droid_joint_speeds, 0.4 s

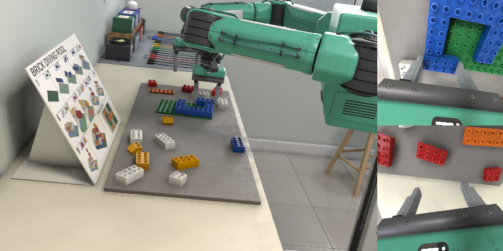R joints 93 54 -98 87 92 -84 -89, 643 -385 89, 0 0 -100, 85 53 0, 78. L joints 93 -8 -105 80 -85 76 6, 511 -180 41, 0 0 -100, 99 16 0, 62. Torso joints 587. Base. Camera 239 1287 523, 20 -91 -37, -96 -25 10

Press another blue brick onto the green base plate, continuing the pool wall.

[0.00, 0.00, 0.00, -0.01, 0.00, 0.00, 0.00, 0.29, -0.03, -0.01, -0.02, -0.03, -0.01, -0.01, -0.02, 0.52, 0.000, 0.000, 0.000, 0.000]
